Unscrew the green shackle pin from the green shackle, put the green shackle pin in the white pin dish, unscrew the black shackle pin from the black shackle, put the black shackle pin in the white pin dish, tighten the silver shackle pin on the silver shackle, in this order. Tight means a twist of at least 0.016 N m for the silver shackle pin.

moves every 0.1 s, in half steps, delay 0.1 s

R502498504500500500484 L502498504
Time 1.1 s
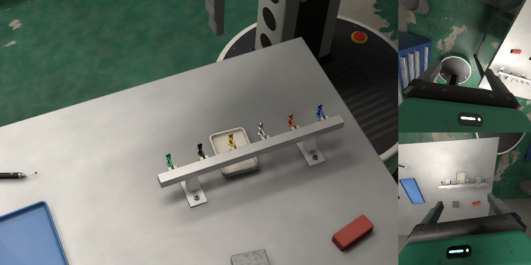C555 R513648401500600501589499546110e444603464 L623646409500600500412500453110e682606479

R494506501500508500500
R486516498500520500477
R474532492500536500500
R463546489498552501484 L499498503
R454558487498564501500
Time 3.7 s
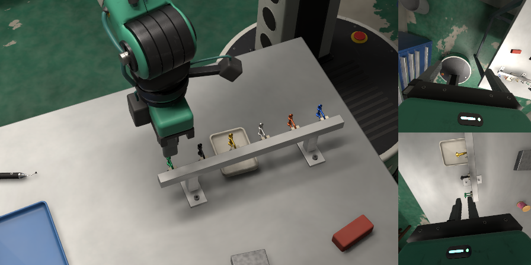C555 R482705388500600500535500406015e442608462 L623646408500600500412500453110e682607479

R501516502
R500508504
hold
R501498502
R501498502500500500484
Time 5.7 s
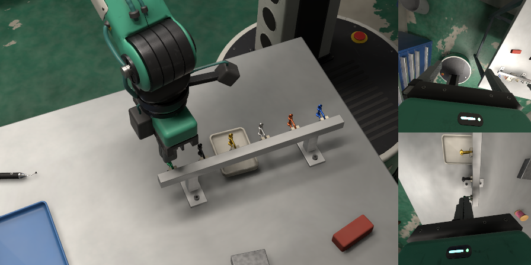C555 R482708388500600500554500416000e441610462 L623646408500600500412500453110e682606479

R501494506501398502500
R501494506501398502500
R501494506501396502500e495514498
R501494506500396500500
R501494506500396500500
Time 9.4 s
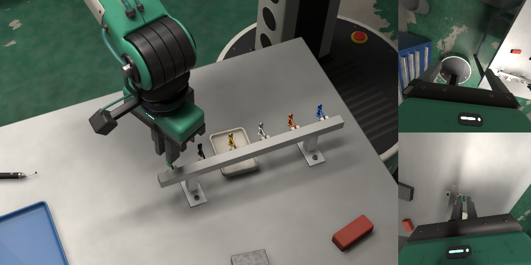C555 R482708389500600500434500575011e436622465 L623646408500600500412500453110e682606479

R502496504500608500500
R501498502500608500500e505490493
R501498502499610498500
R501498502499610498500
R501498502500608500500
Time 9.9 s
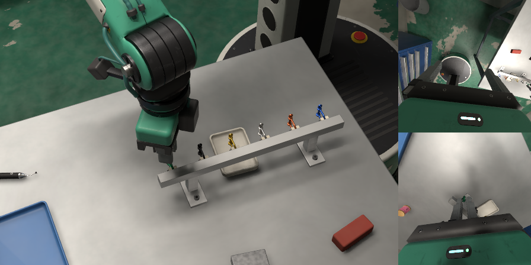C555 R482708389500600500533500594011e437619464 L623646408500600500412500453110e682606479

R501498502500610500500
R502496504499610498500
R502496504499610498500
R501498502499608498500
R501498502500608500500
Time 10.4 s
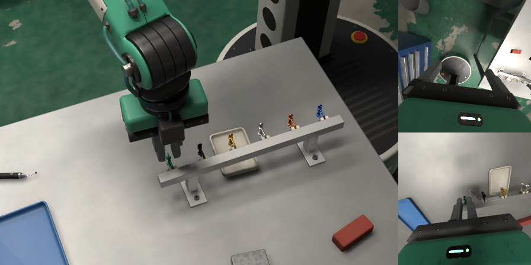C555 R482708389500600500598500518011e438616463 L623646408500600500412500453110e682606479

R501496502500608500500
R501498502499610498500
R501498502499610498500e510482493
R502496504499608498500
R501496502500608500500
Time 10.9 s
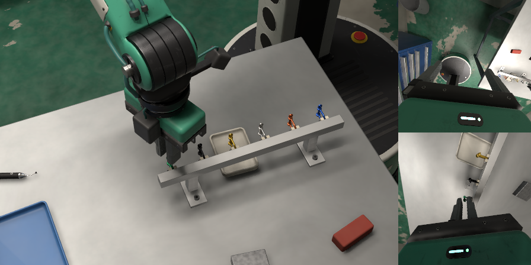C555 R482708388500600500565500424011e440612462 L623646408500600500412500453110e682606479

R501498502500608500500
R501498502499610498500
R502498504499610498500
R500496504500610500500e519472489
R501498502500602500500
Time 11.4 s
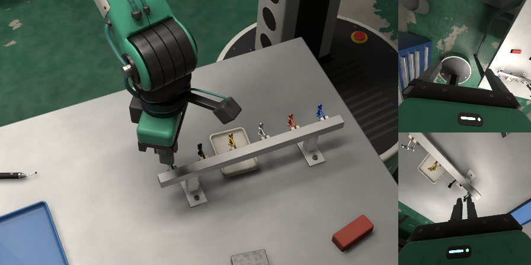C555 R482708388500600500467500405011e444606461 L623646408500600500412500453110e682606479

R501498502500562500500
hold
R499496503497502499500
R501496502498500501489
hold
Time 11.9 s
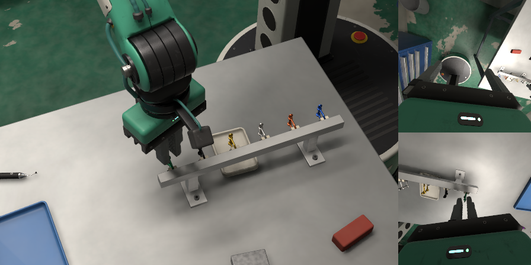C555 R482708388500600500427500432011e447602459 L623646408500600500412500453110e682606479

R502498504500500500500
R502498504
R502498504500492500500
R502498504500454500500
R502498504500412500500
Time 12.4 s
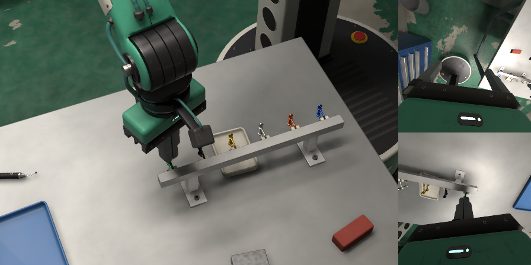C555 R482708388499600500428500431000e447602459 L623646408500600500412500453110e682606479

R500498504500392500500
R500498504500390500500
R500498504501390502500e488526499
R501498502501392502500
R501498502500392500500
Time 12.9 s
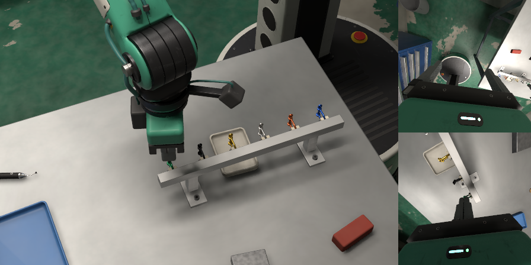C555 R482708388500600500515500401000e442609462 L623646408500600500412500453110e682606479

R501498502500390500500
R499498503501392502500
R499498503501390502500
R501498502500392500500
R501498502500392500500
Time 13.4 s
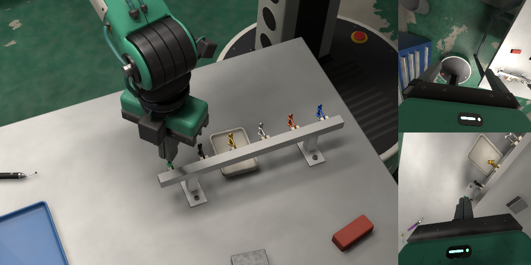C555 R482708389500600500593500464000e439615463 L623646408500600500412500453110e682606479

R501498502501390502500
R501498502499392503500
R501498502498392501500
R501498502500390500500
R501498502500390500500
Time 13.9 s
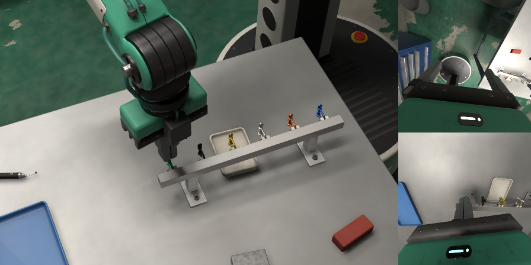C555 R482708388500600500578500562001e437619464 L623646408500600500412500453110e682606479

R502498504500390500500
R502498504498392501500
R502498504498392501500
R502498504500390500500
R502498504501390502500
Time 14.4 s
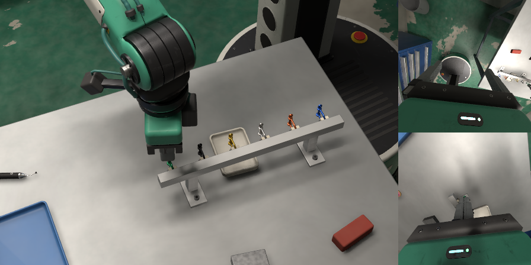C555 R482708388500600500485500599001e436621464 L623646408500600500412500453110e682606479

R502498504500392500500
R502498504500392500500
R502498504498392501500
R500498504500390500500
R500498504500390500500
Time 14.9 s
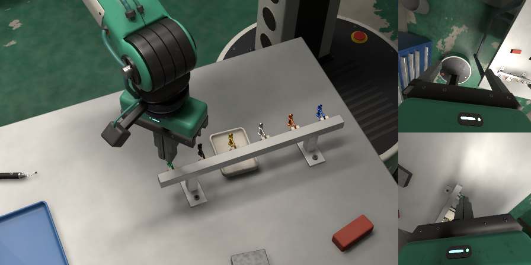C555 R482708388500600500407500537001e435624464 L623646408500600500412500453110e682606479

R500498504500400500511
R500498504500438500500
R500498504500478500500
hold
hold
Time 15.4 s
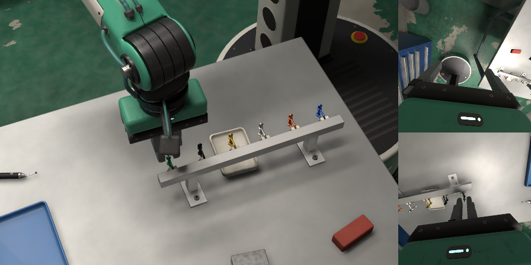C555 R482708388500600500405500468011e435625465 L623646408500600500411500453110e682606479

hold
hold
R501496502500546500500
R501496502500594500500
R502498504500610500500
R502498504500608500500
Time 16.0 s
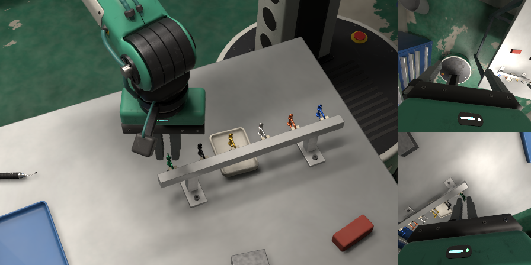C555 R482708388500600500403500523011e435624465 L623646408500600500412500453110e682606479

R501496502500608500500
R499496503500608500500
R499498503500610500500
R501498502500610500500
R501498502500608500500
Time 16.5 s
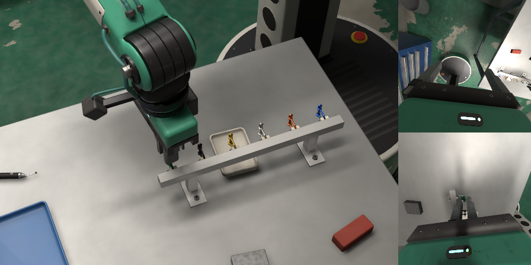C555 R482708388500600500461500592011e436622464 L623646408500600500412500453110e682606479

R502498504500608500500e507488492
R502496504499610498500
R502496504500610500500
R501498502500608500500
R501498502500608500500
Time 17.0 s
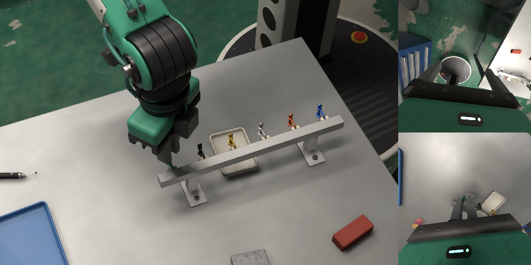C555 R483708388500600500561500579011e437619464 L623646409500600500412500453110e682606479

R499498503500608500500
R499498503500610500500
R501496502499610498500
R503496501497610499500
R502498504500610500500
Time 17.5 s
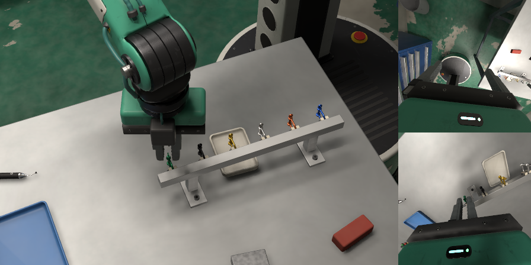C555 R482708388500600500599500487011e438616463 L623646408500600500412500453110e682606479

R500498504500610500500
R501496502499610498500
R501496502499610498500
R501498502500608500500
R501498502500608500500
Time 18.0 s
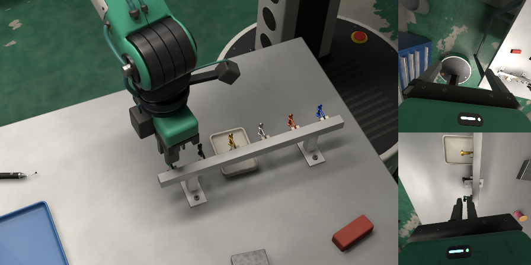C555 R482708388500600500539500408011e441612462 L623646408500600500412500453110e682606479

R501498502499610498500e515478490
R502496504499608498500
R502496504500608500500
R501498502500602500500
R501498502500564500500
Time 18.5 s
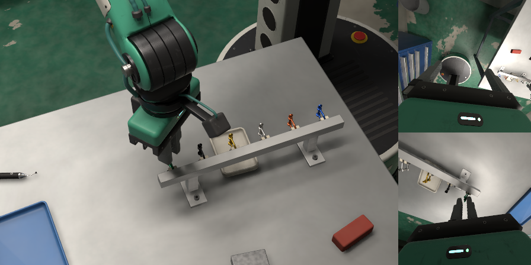C555 R482708388500600501440501420011e445605460 L623646409500600500412500453110e682606479

R501498502498522501500
hold
R500496504500500500488
hold
hold
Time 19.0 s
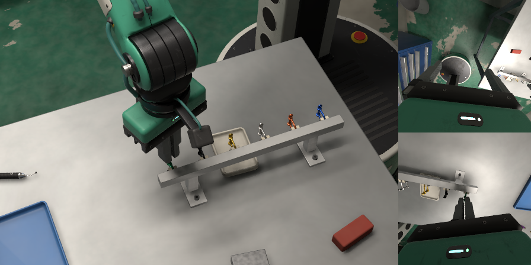C555 R482708388500600500426500433001e446603460 L623646408500600500412500453110e682606479

R502498504
R502498504500492500500
R502498504500452500500
R502498504500412500500
R502498504500394500500
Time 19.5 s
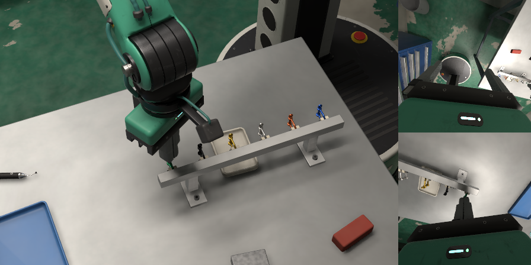C555 R482708388500600500454500411000e444606461 L623646408500600500412500453110e682606479

R500498504500390500500
R499498503500390500500e487524502
R499498503501392502500
R501498502501390502500
R501498502500392500500
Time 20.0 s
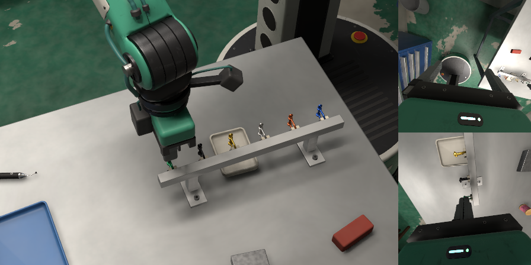C555 R482708389500600500554500416000e440612462 L623646409500600500412500453110e682606479

R501498502500392500500
R500498500500390500500
R500498500500392500500
R500498500498392501500
R500498500498392501500
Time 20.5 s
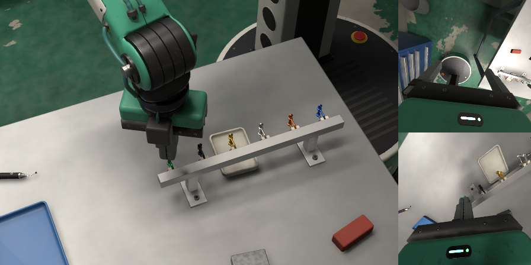C555 R482708389500600501600500494000e438616463 L623646409500600500412500453110e682606479

R502498499498390501500
R503498501498390501500
R503498501498390501500
R503498501500390500500
R503498501500392500500
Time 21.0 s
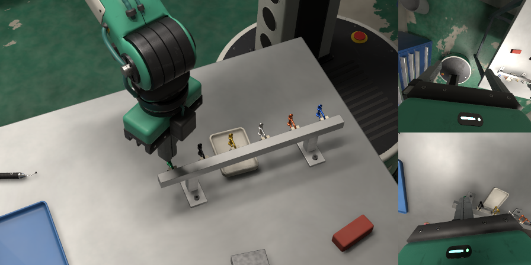C555 R482708388500600501545499589000e436620464 L623646408500600500412500453110e682607479

R503498501498392501500
R504498503498390501500
R504498503500392500500
R504498503500392500500
R504498503500390500500
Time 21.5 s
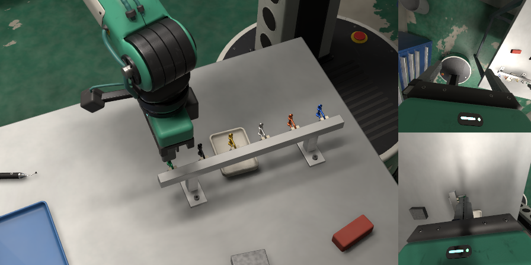C555 R482708388499600501456499590000e436622464 L623646408500600500412500453110e682607479

R502498504500390500500
R502498504499392498500
R503498505499390498500
R503498505500390500500
R503498505500398500511
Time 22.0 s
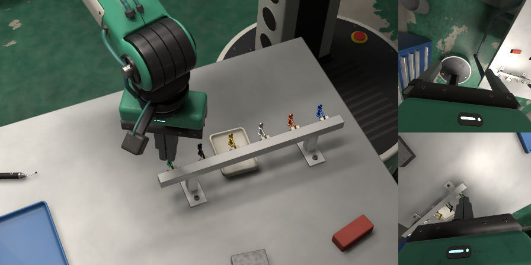C555 R482707388500600500400500506000e435624465 L623646408500600500412500453110e682606479

R500498504500438500500
R500498504500478500500
hold
hold
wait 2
R501496502500548500500
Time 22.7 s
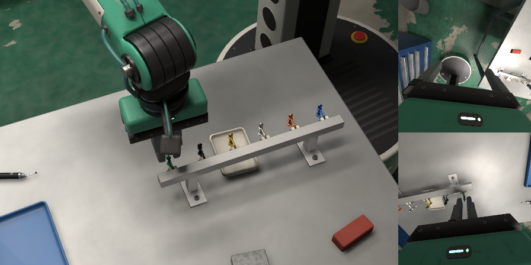C555 R482708388500600500405500468011e435625465 L623646408500600500411500453110e682606479

R501498502500594500500
R502498504500606500500
R502498504500608500500
R501496502499610498500
R501496502499610498500
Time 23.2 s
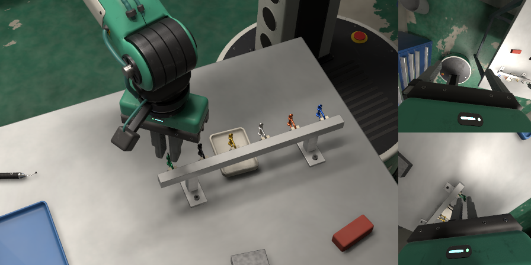C555 R483708388500600500409500542011e435624464 L623646408500600500412500453110e682606479

R499498503500610500500
R499498503500610500500
R501496502500610500500
R502496504500610500500e505490493
R502498504500608500500
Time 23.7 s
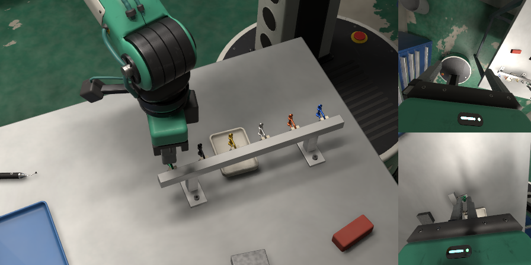C555 R482707388500600500492500600011e436622464 L623646408500600500412500453110e682606479

R501498502499610498500
R501498502499610498500
R501498502500610500500
R501496502500608500500
R499496503499610498500
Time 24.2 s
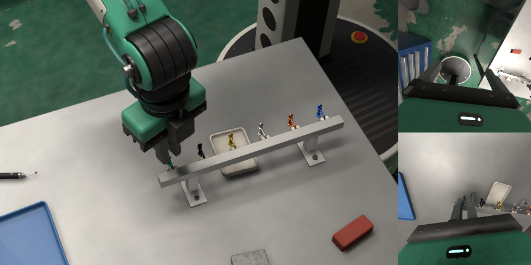C555 R483708388500600500588500548011e438618463 L623646408500600500412500453110e682606479

R500498504499608498500
R502498504500610500500
R501498502500608500500
R501496502499610498500e510486493
R501496502499610498500
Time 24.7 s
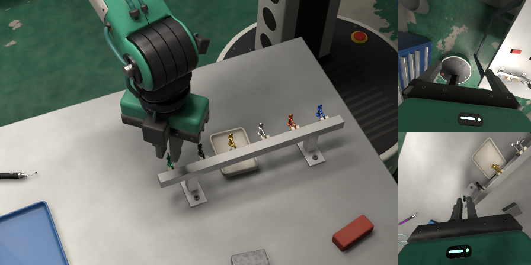C555 R482708388500600500591500458011e439615463 L623646408500600500412500453110e682606479

R502496504499608498500
R502498504500610500500
R501498502500610500500
R501498502499610498500
R501498502499608498500
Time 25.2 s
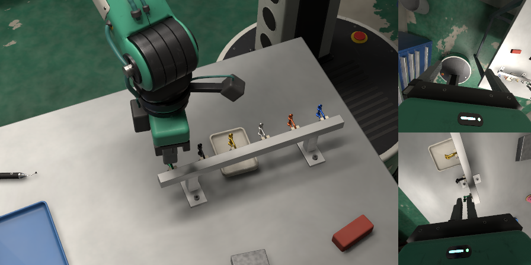C555 R482708388500600500497500400011e442609461 L623646408500600500412500453110e682607479

R502496504500608500500e518474487
R500496504500602500500
R501498502498562501500
R501498502498520501500
hold
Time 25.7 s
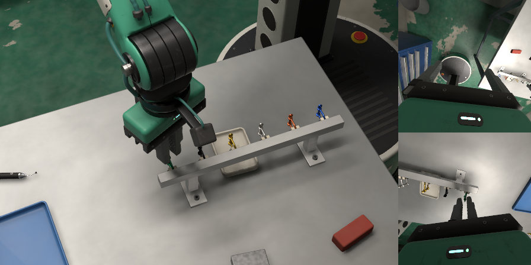C555 R482708388500600500427500431011e446603460 L623646408500600500412500453110e682606479

R499498503500500500489
hold
hold
hold
R502496504499492498500
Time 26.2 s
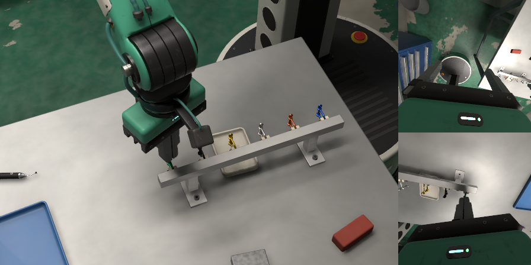C555 R482708388500600500426500432001e446603460 L623646408500600500412500453110e682606479

R502496504500454500500
R502496504500412500500
R502496504500394500500
R502496504500390500500
R501496502500390500500e489524501
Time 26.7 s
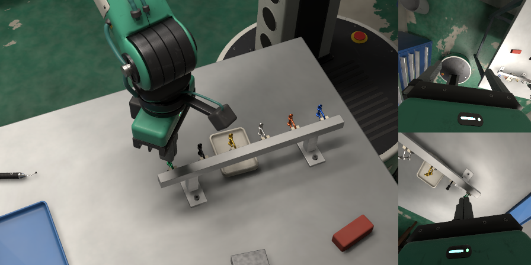C555 R482708388500600500473500404001e443608461 L623646408500600500412500453110e682606479

R501496502500392500500
R501496502500392500500
R501496502500390500500
R501496502498390501500
R501496502498392501500
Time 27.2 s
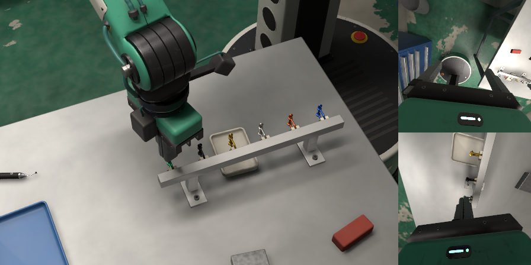C555 R482708388500600500571500429001e440614463 L623646408500600500412500453110e682607479

R501496502500392500500
R501496502501392502500
R501496502498390501500
R501496502498392501500e496510500
R501496502500390500500
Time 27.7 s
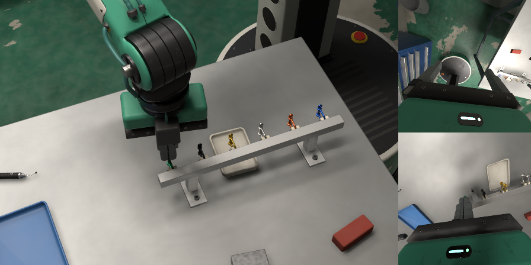C555 R482708388500600500597500525001e437618464 L623646408500600500412500453110e682607479

R501496502501390502500
R501496502498390501500
R501496502498392501500
R501496502498392501500
R502496504500390500500
